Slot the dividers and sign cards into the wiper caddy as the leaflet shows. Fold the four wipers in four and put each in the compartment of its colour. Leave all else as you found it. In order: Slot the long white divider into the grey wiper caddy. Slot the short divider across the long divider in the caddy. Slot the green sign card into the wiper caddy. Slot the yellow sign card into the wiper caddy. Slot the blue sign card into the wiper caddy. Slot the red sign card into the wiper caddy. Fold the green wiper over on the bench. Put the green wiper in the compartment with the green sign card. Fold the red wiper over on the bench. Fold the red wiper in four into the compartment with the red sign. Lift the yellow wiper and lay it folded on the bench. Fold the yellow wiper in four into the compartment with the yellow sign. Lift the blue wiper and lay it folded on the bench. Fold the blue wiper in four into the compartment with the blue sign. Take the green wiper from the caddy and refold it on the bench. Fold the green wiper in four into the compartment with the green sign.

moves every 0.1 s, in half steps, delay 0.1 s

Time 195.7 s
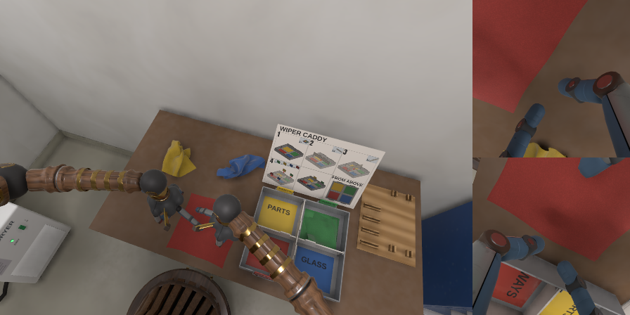C562 R498755301500600499554501584031t500475679i646500657m500525679r354500658e562680220 L445758322499600499446499416032t500526679i646500657m500474679r354500657e342676320

R500568498 L541550480
R500556498 L514556491
R498538499 L500544498
R498522499 L496526499
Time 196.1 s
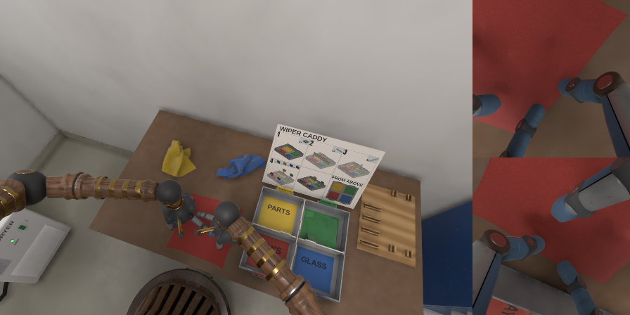C562 R498768301500600499553501585031t500475679i646500657m500525679r354500658e559683219 L451769319499600500446499416032t500526679i646500657m500474679r354500657e348681317

R500510498 L496510499
L498502499
hold
hold
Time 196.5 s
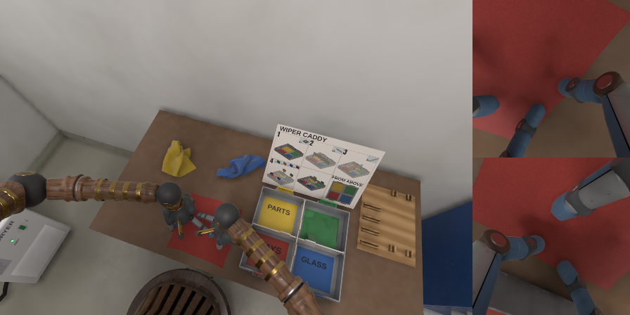C562 R498770301500600500554500584031t500475679i646500657m500525679r354500658e559683218 L451770319500600500446500416032t500526679i646500657m500474679r354500657e348681316

R498498499
hold
R496498499 L496500501
hold
hold
